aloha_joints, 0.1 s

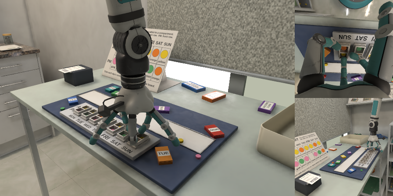R joints 10 47 122 0 11 -56, 456 -72 52, 0 0 -100, 70 72 0, 32, tips 0 -25 132, 106 -34 135, 14 19 132, -14 19 132, -106 -34 135. Torso joints 896. Base. Camera 151 -470 383, 61 69 -40, 75 -66 -1
[0.181, 0.825, 2.126, 0.004, 0.188, -0.985, 0.21, 0.000, -0.025, 0.132, 0.106, -0.034, 0.135, 0.014, 0.019, 0.132, -0.014, 0.019, 0.132, -0.106, -0.034, 0.135, 0.896, 0.000, 0.000, 0.000]

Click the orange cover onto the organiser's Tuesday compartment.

[0.183, 0.784, 2.145, 0.003, 0.211, -0.986, 0.34, 0.000, -0.036, 0.137, 0.111, -0.036, 0.130, 0.021, 0.029, 0.137, -0.021, 0.029, 0.137, -0.111, -0.036, 0.131, 0.896, 0.000, 0.000, 0.000]
